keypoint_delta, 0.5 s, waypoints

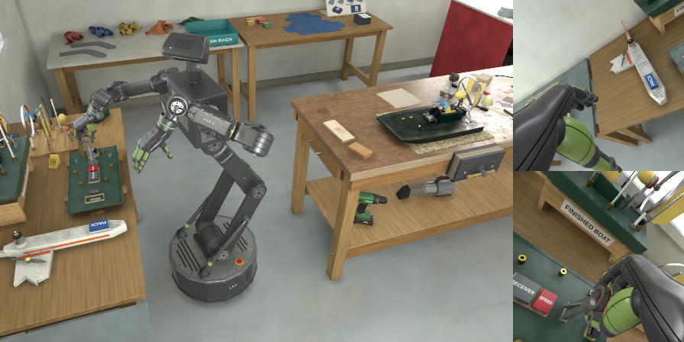R -755 1050 1530, -4 100 0, -95 -4 -30, 17, tips 15 25 124, 16 68 125, 6 45 62, -10 43 56, -22 41 51. L -342 844 1112, 0 100 0, 87 0 50, 96, tips 15 12 123, 21 -106 124, 4 -106 125, -13 -107 122, -28 -104 102. Base. Camera 1231, 1 62 78, 100 -1 0

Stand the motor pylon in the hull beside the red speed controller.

R499507500486499494518501504t503526491i503475491m500500500r500500500l500501500 L500500499500500501500501501 B500500500
